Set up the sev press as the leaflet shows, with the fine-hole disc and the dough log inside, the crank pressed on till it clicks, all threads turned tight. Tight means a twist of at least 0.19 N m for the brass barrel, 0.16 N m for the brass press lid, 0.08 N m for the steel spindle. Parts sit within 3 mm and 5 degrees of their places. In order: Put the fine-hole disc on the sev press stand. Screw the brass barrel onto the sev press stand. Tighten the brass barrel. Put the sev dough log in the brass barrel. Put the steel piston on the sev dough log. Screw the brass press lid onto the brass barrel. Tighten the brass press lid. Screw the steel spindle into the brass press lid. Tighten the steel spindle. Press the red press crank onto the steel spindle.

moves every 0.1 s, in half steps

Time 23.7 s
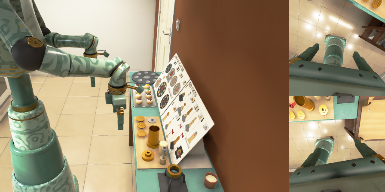C530 R482640447500600500525500403110e425559410 L438649545499600501524501403110e371596571

hold
hold
Le508498517
hold
hold
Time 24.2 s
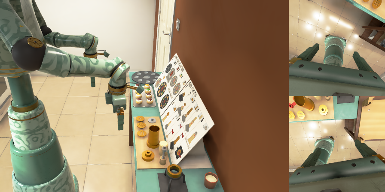C530 R482640447500600500525500403110e425559410 L438650545500600501524501403110e372595573

hold
hold
B501500501
B504500503
B507500506
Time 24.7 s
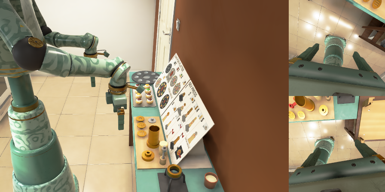C530 R483640448500600500525500403110e427559410 L438649545500600501524501403110e373595573

R501500501 L501500501 B511501509
B515501512
B518500514
B521501517
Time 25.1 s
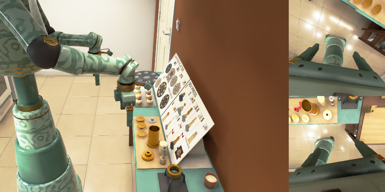C530 R491640454500600500528500404110e436559414 L443649550500600501528501404110e376595575

B524501519
B526501521
B527501522
B528502523
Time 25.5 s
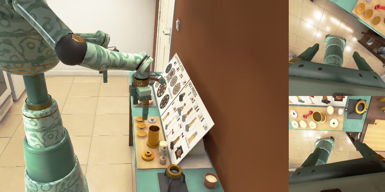C530 R505640466500600500534500406110e453559423 L452650559499600501534501406110e383595580

B530502524
B530501524
B529501524
B529502524
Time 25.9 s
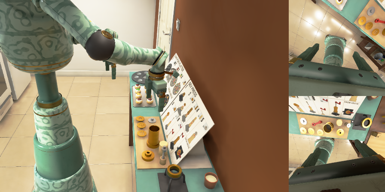C530 R521641481500600500541500409110e472559434 L461650570499600501541501409110e391595586

B528502523
B526501521
B524501519
B522501517
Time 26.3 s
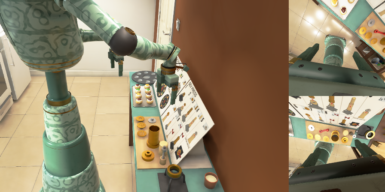C530 R534640496500600500547500412110e488559446 L468650581499600501547501412110e397595591

B519500515
B515500512
B512501510
B509501507
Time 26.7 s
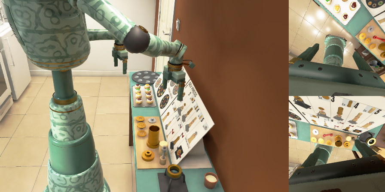C530 R542641505500600500551500414110e498559453 L472650587499600501550501413110e401595595

B505500504
hold
hold
hold
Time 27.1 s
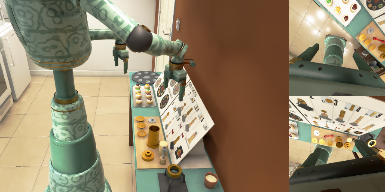C530 R543640507500600500551500414110e500559455 L473650588499600501551501414110e402595596

hold
hold
hold
R500504500 L500498500
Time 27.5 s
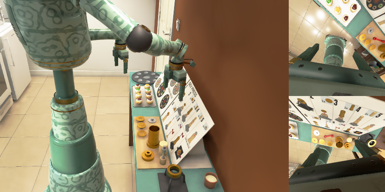C530 R543640507500600500551500414110e499559455 L473650588499600501551501414110e402595596

R499514499e500514500 Le500514494
R499522499e500526497 Le500528492
R499526501e500530497 Le501532489
R500526500e500526500 Le502528487
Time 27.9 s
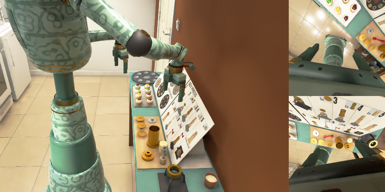C530 R543645507500600500551500414110e499564454 L473649588500600501551501414110e402600594

R500522500e500522500 L499500499e502522490
R500512500e500514500 Le500514494
hold
hold
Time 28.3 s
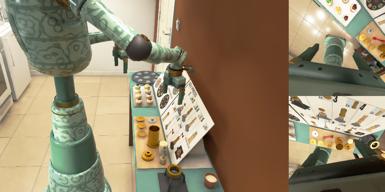C530 R543648507500600500551500414110e499567454 L473649588499600501551501414110e402604593

hold
hold
R499502499 L500502500
R499510499e499514499 L500510500e500512500
R499524501e497528500 L499524501e500526500
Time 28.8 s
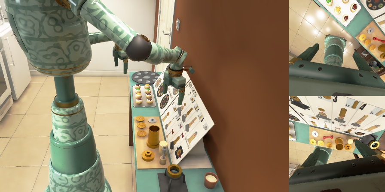C530 R543649506500600500551500414110e499568454 L473651588499600501551501414110e402604593

R499536501e499540501 L499536501e500536500
R500546500e497546503 L500546500e500540503
R500550500e497548503 L500548500e500542503
R500546500e499546501 L499546501e499542501
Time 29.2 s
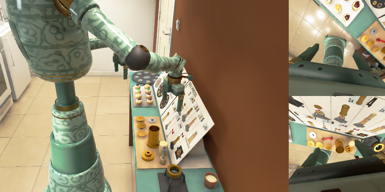C530 R543659507500600500551500414110e499578455 L473660588499600501551501414110e402613593

R499540501e500544500 L497542500e499542501
R497538500e499542499 L499538499e500542500
R499540499e500544500 L500540500e500540500
R500540500e500542500 L500540500e500540500
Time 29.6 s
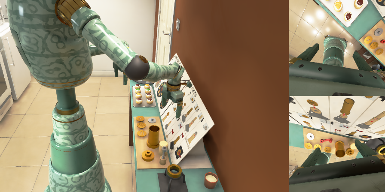C530 R543669506500600500551500414110e498588455 L473670588499600501551501414110e402622593

R500538500e500540500 L500538500e500540500
R500536500e501540499 L500538500e500540500
R500536500e501540499 L500536500e500540500
R500538500e500542500 L497538500e500542500
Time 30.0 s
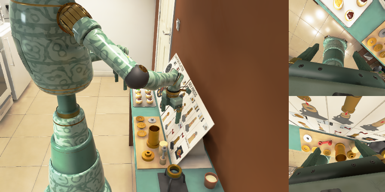C530 R543677507500600500551500414110e499597455 L473678588499600501551501414110e402631593

R500532500e500540497 L499532499e500542497
R499520501e500530494 L500520500e502536493
hold
hold
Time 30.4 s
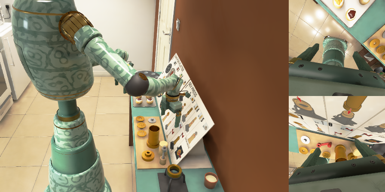C530 R543682507500600500551500414110e499603454 L473683588499600501551501414110e402638592

R499500499
hold
hold
R490500507500492500460
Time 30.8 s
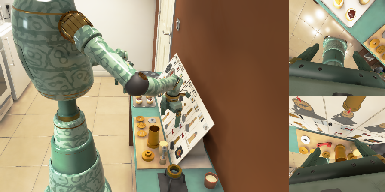C530 R543682507500600500551500414110e499603454 L473683588499600501551501414110e402638592

R477502516500482500460
R459512529500462500470
R441526543500440500500
R428536552500420500500
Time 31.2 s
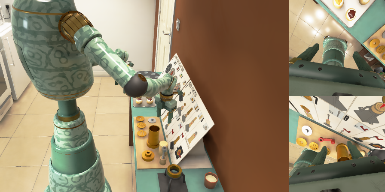C530 R536684511500600500569500428066e498606455 L473683588499600501551501414110e402638592

R422542554500406500500
R421546553500402500500
R422546554500402500500
R430544551500414500500
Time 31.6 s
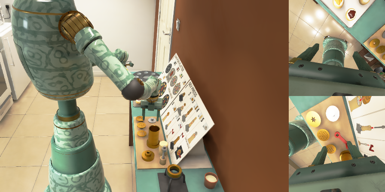C530 R517695525500600500600500500066e495613461 L473683588499600501551501414110e402638592

R437542544500430500500
R456532529500454500500
R477522516500474500500
R490510507
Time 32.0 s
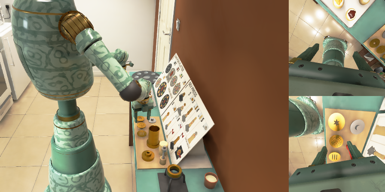C530 R507702532500600500593500538066e493618467 L473683588499600501551501414110e402638592

R496502501500498500500
hold
hold
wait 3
R500508500
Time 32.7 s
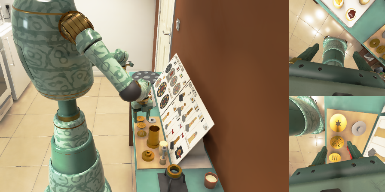C530 R507703532500600500592500539066e493618467 L473683588499600501551501414110e402638592

R500518500
R500526500
R501530499
R500526500
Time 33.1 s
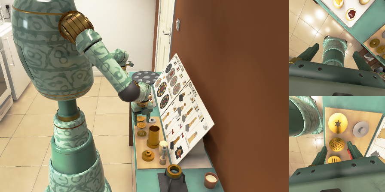C530 R507708532500600500592500539066e491620470 L473683588499600501551501414110e402638592

R500518500
hold
hold
hold
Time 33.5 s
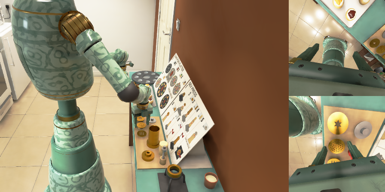C530 R507711532500600500592500539066e491621471 L473683588499600501551501414110e402638592

R500500500500500500478
hold
hold
hold
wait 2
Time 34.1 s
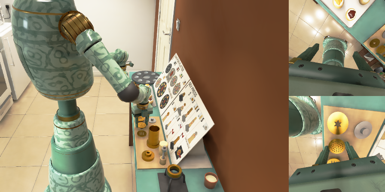C530 R507711532500600500592500539051e491621471 L473683588499600501551501414110e402638592

R500484500500500500490
R499466499
R502440493500498500500
R505418482500494500500
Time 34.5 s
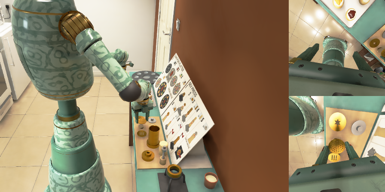C530 R508701531501600500592499540051e492618467 L473683588499600501551501414110e402638592

R515412457500492503500
R526414433500490503500
R532430411499488501500
R534448398499486501500
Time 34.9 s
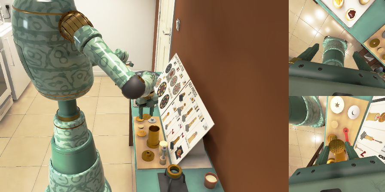C530 R513684515500600500588500547051e496605452 L473683588499600501551501414110e402638593

R539464391500486500500
R541474387500486500500
R541484387500486500500
R542490386500486500500
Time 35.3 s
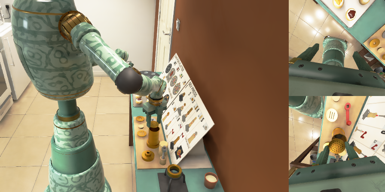C530 R522679490500600500582500557051e493590436 L473683588499600501551501414110e402638593

R541496384500486500500
R541500384500484500500
R541504387499484499500
R541508387499486499500
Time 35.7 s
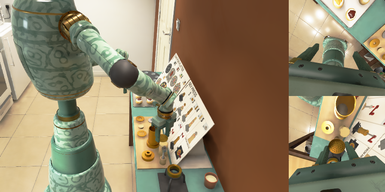C530 R532680465500600500575500566051e489580428 L473683588499600501551501414110e402638593

R541510387500488500500
R541512387497488500500
R536516394499488499500
R531518409499490499500
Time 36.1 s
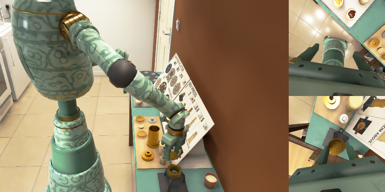C530 R540684441500600501569500572051e488580427 L473683588499600501551501414110e402638593

R521514437499494499500
R512510462
R505506485
R500502497500498500500
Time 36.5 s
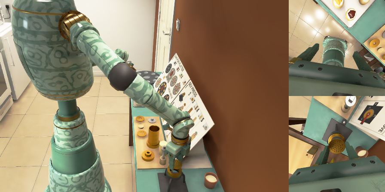C530 R543686433500600500568500573051e488583428 L473683588499600501551501414110e402638593

hold
hold
hold
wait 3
R499506501
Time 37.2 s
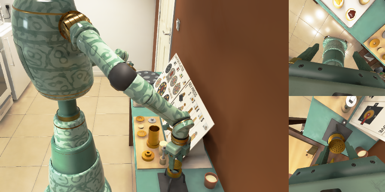C530 R543686433500600500568500574051e488583428 L473683588499600501551501414110e402638592

R499514501
R499524501
R499530501
R499526501
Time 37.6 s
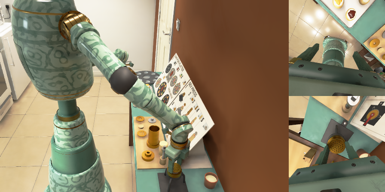C530 R543692434500600501568500574051e488588431 L473683588499600501551501414110e402638592

R499516501
R499508501
hold
hold
R499500499 L500500500
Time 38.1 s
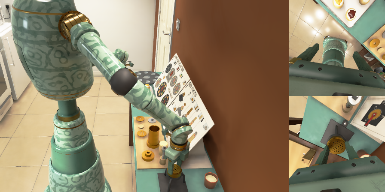C530 R543693434500600500568500574051e489590432 L473683588499600501551501414110e402638593

R499500499500500500510
hold
hold
R500500500
R500498500
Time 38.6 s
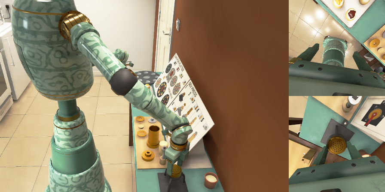C530 R542693434500600500568500574061e489590432 L473683588499600501551501414110e402638593

R500488500
R498476504500498500511
R493464522500496500500
R485458546500492500500
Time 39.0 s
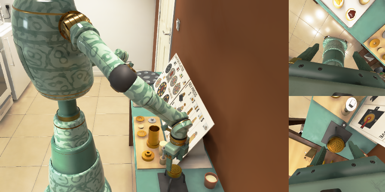C530 R542687437500600500566500575072e488585429 L473683588499600501551501414110e402638593

R477462570500486500500
R472470591500484500500
R470480601501482501500
R468486602501480501500
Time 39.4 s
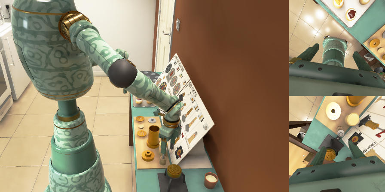C530 R535681457500600500555500583072e488580427 L473683588499600501551501414110e402638593

R468490602501480501500
R468494602500480500500
R467498603500480500500e517528525
R467500600501482501500
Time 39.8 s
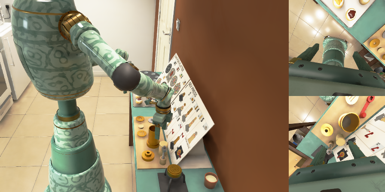C530 R528680480500600500542500591072e490585431 L473683588499600501551501414110e402638593

R472502591501484501500
R475504577500488500500
R482504552500492500500
R489506529
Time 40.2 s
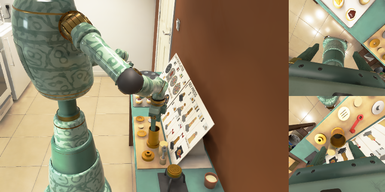C530 R524681494500600500535500594072e493592437 L473683588499600501551501414110e402638593

R495504515
hold
hold
hold
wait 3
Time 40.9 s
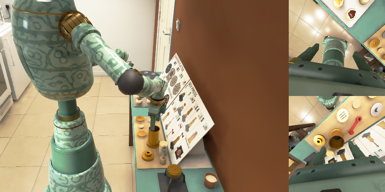C530 R523682495500600500535500594072e494593438 L473683588499600501551501414110e402638593

R497508500
R497520500
R497532500
R497542500
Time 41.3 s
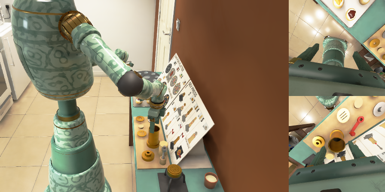C530 R523687495500600500535500594072e493595440 L473683588499600501551501414110e402638593

R497546500
R497542500
R499530499
R500516500
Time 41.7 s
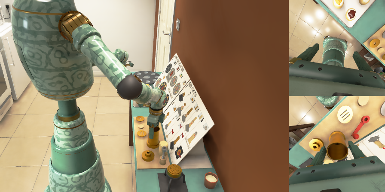C530 R523695495500600500535500594072e493600442 L473683588499600501551501414110e402638593

R499506501
hold
R500500500
R500500500500500500474
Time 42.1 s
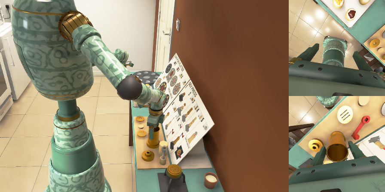C530 R523696495500600500535500594072e493601443 L473683588499600501551501414110e402638593

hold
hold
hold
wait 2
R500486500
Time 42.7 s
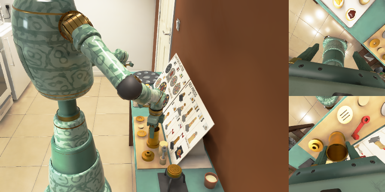C530 R523696495500600500535500594056e493601443 L473683588499600501551501414110e402638593

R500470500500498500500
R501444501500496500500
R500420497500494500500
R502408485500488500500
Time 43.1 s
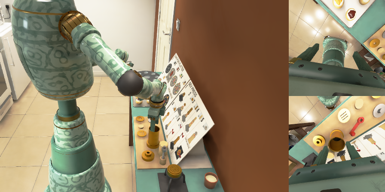C530 R523682494501600500531500595058e493594439 L473683588499600501551501414110e402638593

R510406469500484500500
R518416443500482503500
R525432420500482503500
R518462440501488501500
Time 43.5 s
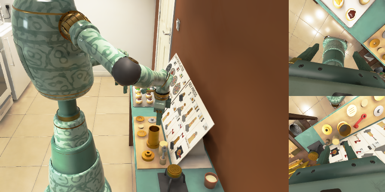C530 R527665481500600500518500598046e491579429 L473683588499600501551501414110e402638593

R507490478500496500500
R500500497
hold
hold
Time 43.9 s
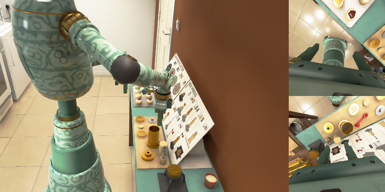C530 R528665480500600500518500598046e490577428 L473683588499600501551501414110e402638593

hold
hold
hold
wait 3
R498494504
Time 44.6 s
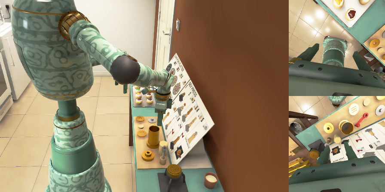C530 R527665480500600500518500598046e490577428 L473683588499600501551501414110e402638593

R495492513500500500526
R490514528
R485544543
R482564552500502500500
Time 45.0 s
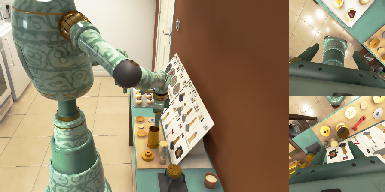C530 R525671488500600500518500598072e491582431 L473683588499600501551501414110e402638593

R482568554
R487554539
R492534521
R495516507
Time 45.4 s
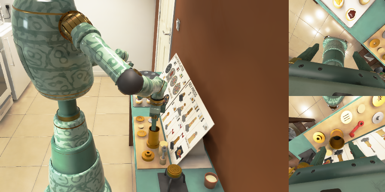C530 R523681495500600500518500598072e493592438 L473683588499600501551501414110e402638593

hold
R500500500
hold
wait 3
R499506499
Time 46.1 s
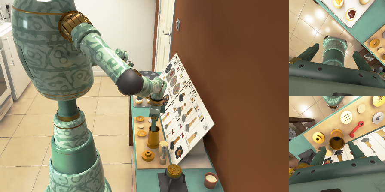C530 R523682495500600500518500598072e493593438 L473683588499600501551501414110e402638593

R499518499
R500532500
R500542500
R500544500
